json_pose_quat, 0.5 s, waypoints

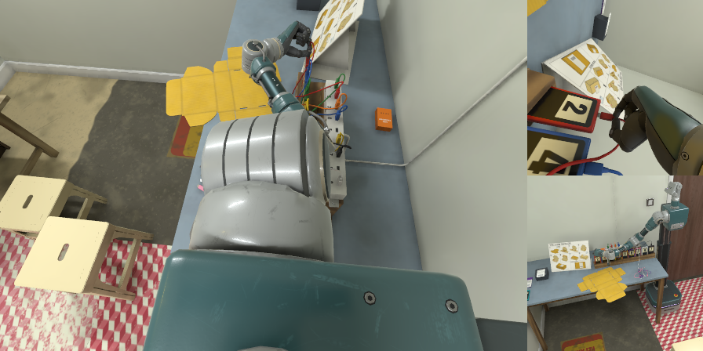R -41 -784 985, -95 -11 -28, 5 -98 20, 0, tips 16 39 106, 19 52 108, 7 45 62, -10 43 55, -22 42 50. Base. Head -85 64. Camera 55 -66 1501, 4 -43 -90, -100 -9 0
{"arm": {"position": [-0.041, -0.784, 0.985], "rotation": [0.095, 0.800, -0.040, -0.591], "gripper": 0.000, "thumb": [0.016, 0.039, 0.106], "index": [0.019, 0.052, 0.108], "middle": [0.007, 0.045, 0.062], "ring": [-0.010, 0.043, 0.055], "little": [-0.022, 0.042, 0.050]}, "base": [0.000, 0.000, 0.000], "head": [-1.483, 1.116]}

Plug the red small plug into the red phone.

{"arm": {"position": [-0.042, -0.783, 0.994], "rotation": [0.087, 0.803, -0.034, -0.588], "thumb": [0.020, 0.055, 0.096], "index": [0.023, 0.036, 0.096]}}
